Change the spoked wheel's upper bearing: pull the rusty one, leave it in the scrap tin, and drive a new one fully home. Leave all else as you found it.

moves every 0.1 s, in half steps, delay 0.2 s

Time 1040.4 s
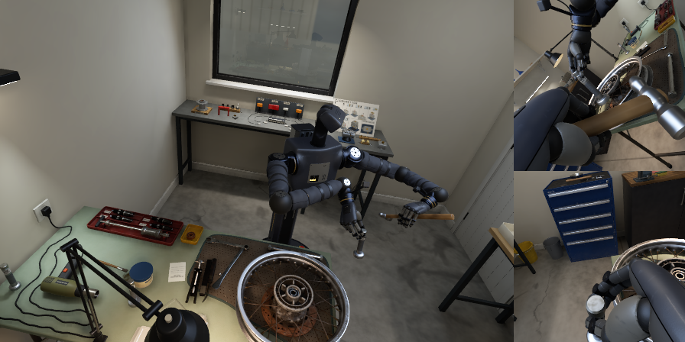C533 R640709467563571468455500411014t515532624i524560625m505562625r490543556l478542551e549685473 L700720503467589468586543527000t514448620i521447624m504457621r487453621l473454608e733708598

B500500582
R499496503 B500500582
B500500580
B500500578
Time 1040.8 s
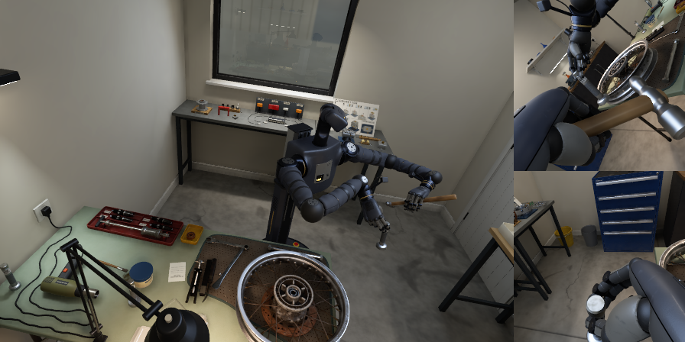C533 R670709483569571485479500402014t515532624i524560625m505562625r490543556l478542551e581685466 L720720533476588460577543548000t514448620i521447624m504457621r487453621l473454608e727708633

R496498501 B500500576
B500500573
B500500568
L497496499 B500500564
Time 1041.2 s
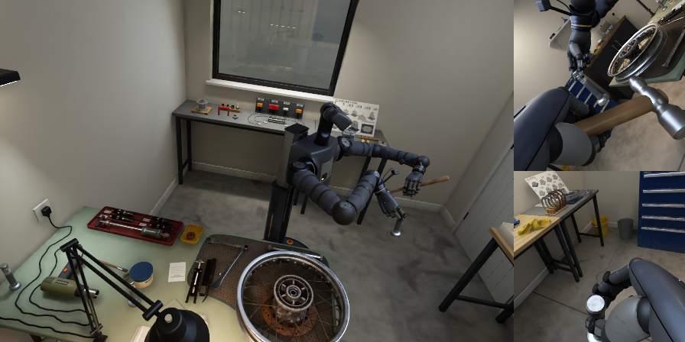C533 R695709505570571502503500400014t515532624i524560625m505562625r490543556l478542551e612685467 L731720566486588455563543565000t514448620i521447624m504457621r487453621l473454608e714708664

B500500559
R497498497 B500500554
B500500548
B500500542
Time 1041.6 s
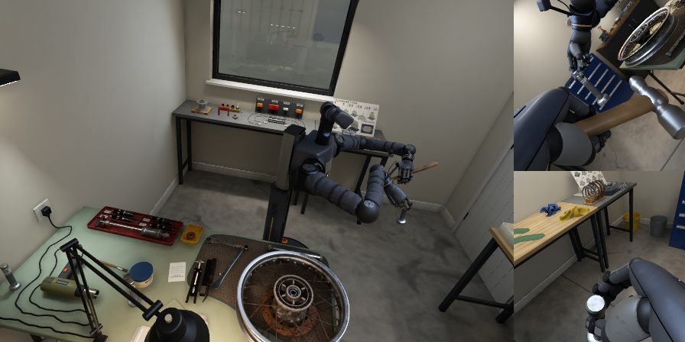C533 R711709527569571516523500403014t515532624i524560625m505562625r490543556l478542551e637685473 L733720594495588454548543576000t514448620i521447624m504457621r487453621l473454608e698708687

Rt503528488i497484493 B500500535
B500500528
R497498497 L499498496 B500500521
B500500515
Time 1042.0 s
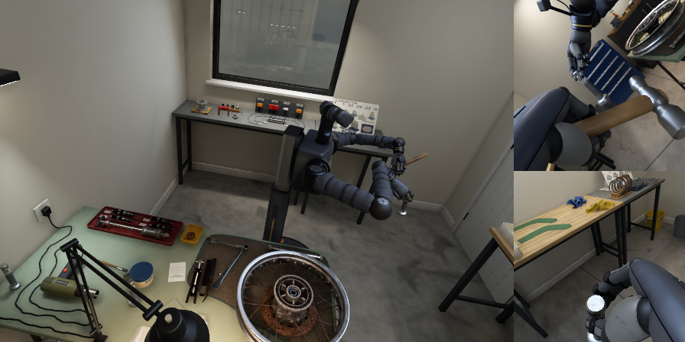C533 R718709543566571525536500407014t515532624i524560625m505562625r490543556l478542551e653685480 L732720612502588453538543582000t514448620i521447624m504457621r487453621l473454608e684708700

R497498497t503530487 B500500507
B498500502
B493500502
B485500504
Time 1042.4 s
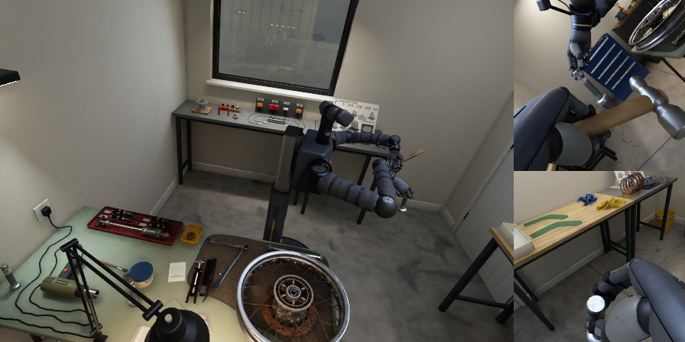C533 R721709549565571528540500408014t515532624i524560625m505562625r490543556l478542551e658685482 L731720619504588454534543584000t514448620i521447624m504457621r487453621l473454608e679708704

B478500507
B471500510
B465500513
B459500514
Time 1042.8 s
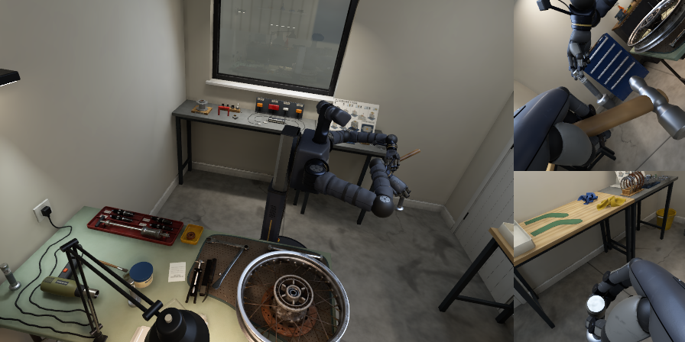C533 R716710551564571529541500409014t515532624i524560625m505562625r490543556l478542551e653685485 L726720621504589454533542584000t514448620i521447624m504457621r487453621l473454608e672708706

B453499516
B448499518
B443499518
B439499519
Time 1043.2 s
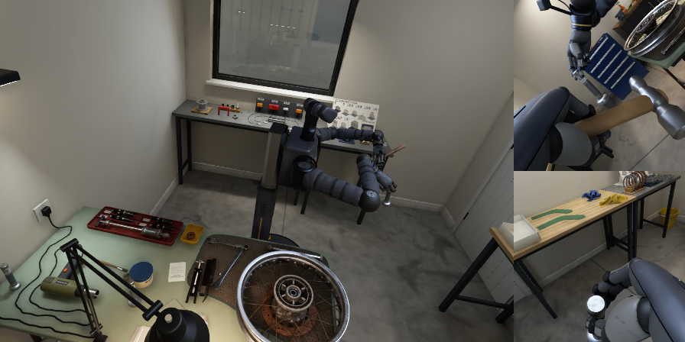C533 R700710561563571532545500411014t515532624i524560625m505562625r490543556l478542551e641685492 L707720632506589454529542586000t514448620i521447624m504457621r487453621l473454608e650708714

B436499521
B434499522
B431499522
B430498523
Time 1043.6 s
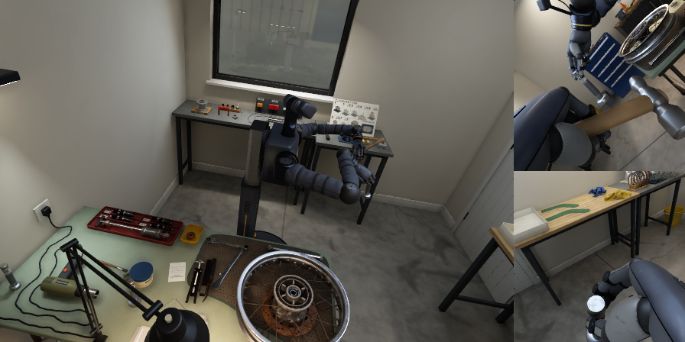C533 R676709575561571535550500414014t515532624i524560625m505562625r490543556l478542551e621685502 L678720646509589454524542587000t514448620i521447624m504457621r487453621l473454608e617708724

B430498523
B430499522
B431499521
B433499522
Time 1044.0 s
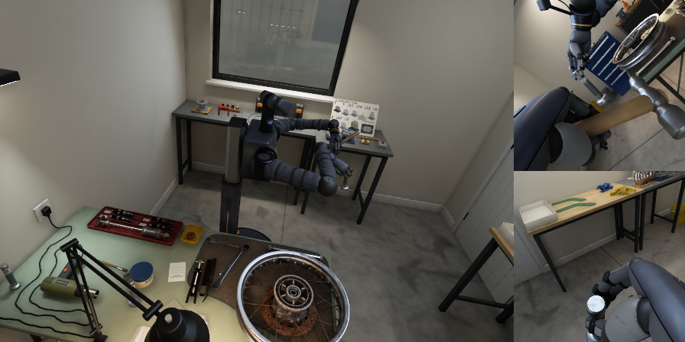C533 R647709589558571540556500417014t515532624i524560625m505562625r490543556l478542551e598685512 L644720660513588455517543589000t514448620i521447624m504457621r487453621l473454608e577708734

L498496501 B435498522
R498498501 B438499520
B442499518
L501496496 B447499516
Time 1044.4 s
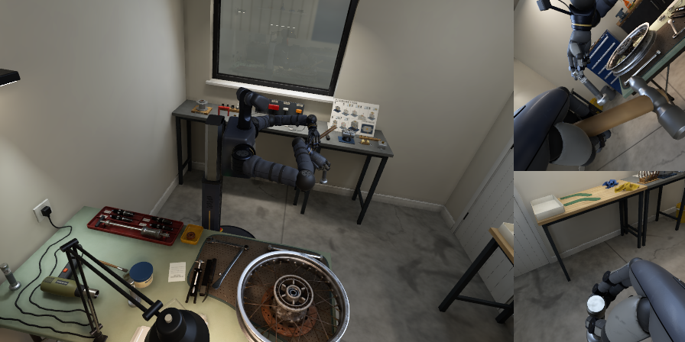C533 R618709600555571544562500421014t515532624i524560625m505562625r490543556l478542551e574685520 L610720670516589456512542590000t514448620i521447624m504457621r487453621l473454608e539708740

R503500495 B452499516
Ri496483493 B458499513
B464499512
B470499509
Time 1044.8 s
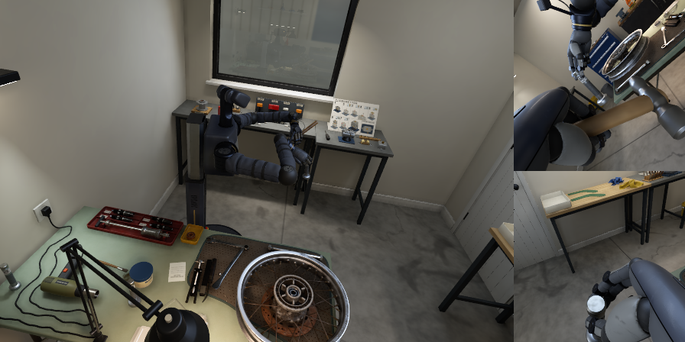C533 R596709607553571546565500424014t515532624i524560625m505562625r490543556l478542551e555685525 L586719677518588457507542590000t514448620i521447624m504457621r487453621l473454608e508708743

B476500506
Rt504531486i499483493m501486494 B483500504
B491500503
R502500499 B497500501
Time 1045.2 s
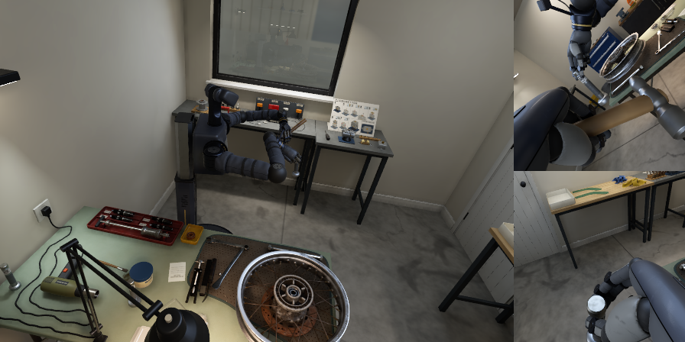C533 R580709611552571548568500427014t515532624i522560625m505562625r490543556l478542551e543685528 L567719681519588458504543590000t514448620i521447624m504457621r487453621l473454608e490708744

B500500494
Rt503530487m499487495 B501500485
B501500475
R496496495502502499500t503529488 L498496494 B500500467
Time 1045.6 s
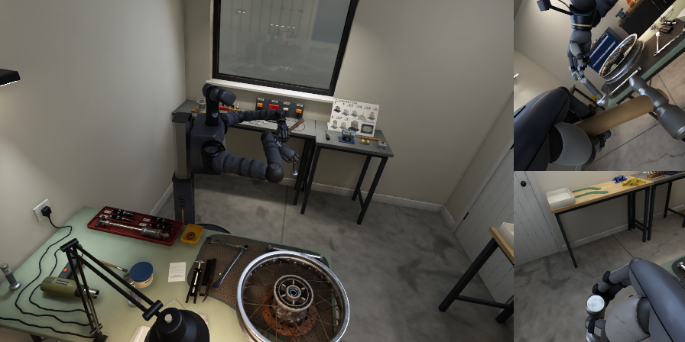C533 R578709611552571548568500427014t515532624i524560625m507562625r490543556l478542551e541685528 L565720680519588458504543590000t514448620i521447624m504457621r487453621l473454608e488708743

R498498494 B500500458
B500500451
Rt503528488i496484493 B500500444
R497498497 B500500439
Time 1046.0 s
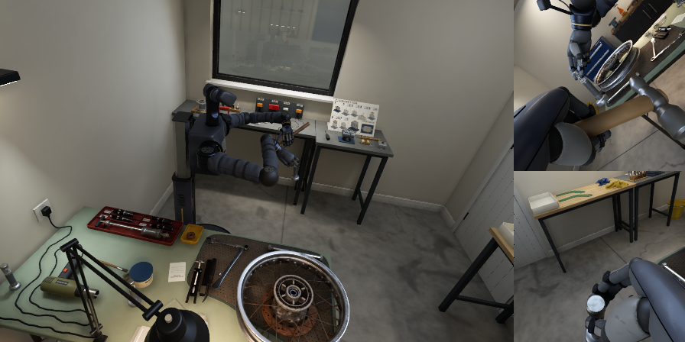C533 R577709597557571543560500420014t515532624i524560625m507562625r490543556l478542551e532685518 L571720668515588456513543590000t514448620i521447624m504457621r487453621l473454608e501708738

Rm499488495 B500500433
Rt503529488i498484494m499487495 B500500428
Rt503529487m499487494 L497496499 B500500425
Rt503530487 B500500422
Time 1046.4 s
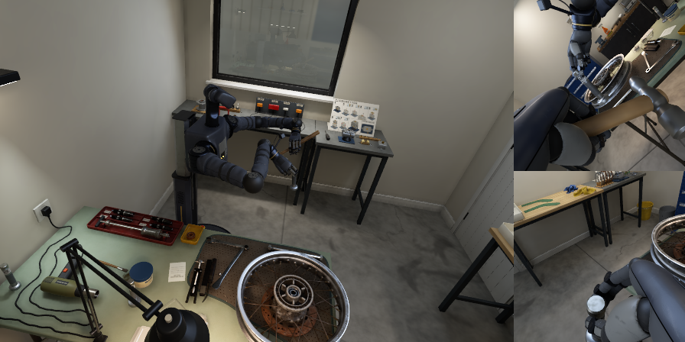C533 R573709572563571531544500410014t515532624i522560625m506562625r490543556l478542551e513685503 L580720643506589454529542586000t514448620i521447624m504457621r487453621l473454608e524708725

L497496499 B500500421
B500500420
B500499420
B500499421
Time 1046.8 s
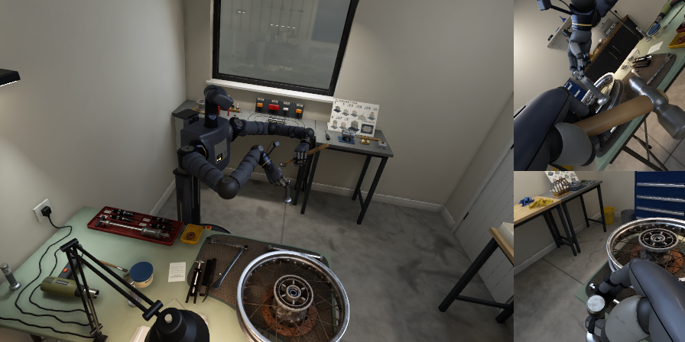C533 R560709542569571515521501402014t515532624i522561625m506562625r490543556l478542551e486685490 L583720609495589454549542576000t514448620i521447624m504457621r487453621l473454608e549708703

B500499424
B499499428
B499499433
B500499438
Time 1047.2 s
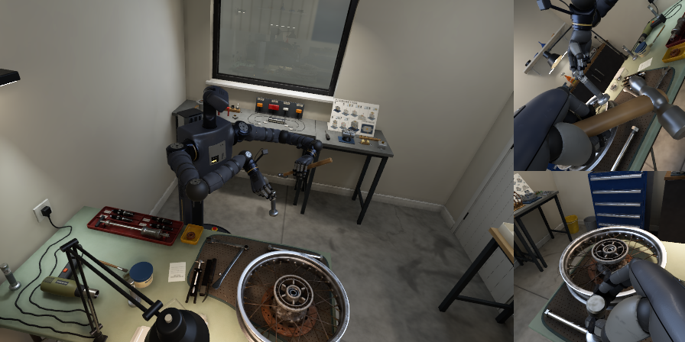C533 R539709516571571498497501400014t515532624i522561625m506562625r490543556l478542551e455685483 L579720575484589456566542562000t514448620i521447624m504457621r487453621l473454608e568708674

B500499443
L501496502 B500499450
B500499458
L499496504 B500499467
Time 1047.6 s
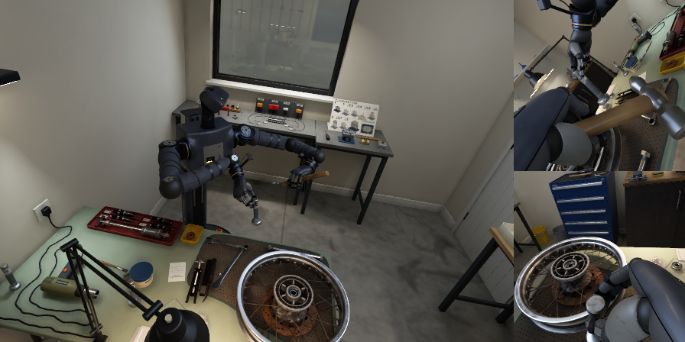C533 R521709501569571486480501402014t515532624i522561625m506562625r490543556l478542551e430685483 L570720552477589460576542550000t514448620i521447624m504457621r487453621l473454608e577708649

R501496504 B500499475
L501496504 B500499483
L501496504 B500499492
R501498502t502529487
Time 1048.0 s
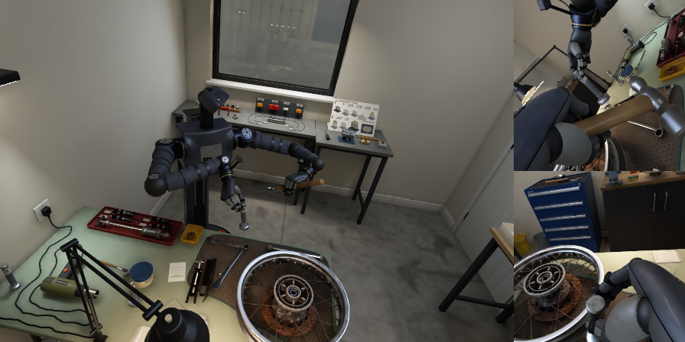C533 R506709492567571477467501406014t515532624i522561625m506562625r490543556l478542551e416685485 L562720536472589463582542539000t514448620i521447624m504457621r487453621l473454608e581708634

hold
hold
hold
hold
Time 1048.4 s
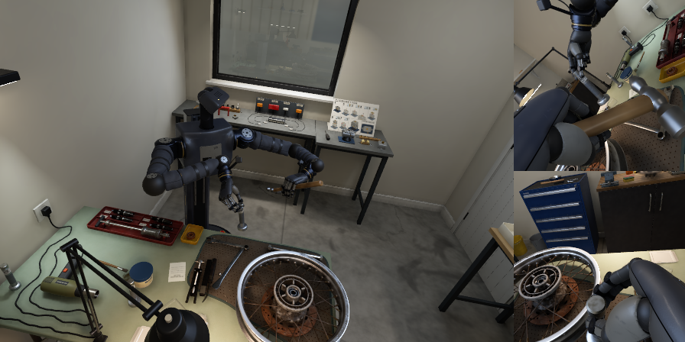C533 R505709491567571476466500406014t515532624i522560625m506562625r490543556l478542551e415685486 L561720535471589464582542538000t514448620i521447624m504457621r487453621l473454608e581708632

R485498494 L498498501500500500500 B500500500
R470498485500502500500
R444500472501504502500
R423502458503506501500e415500499
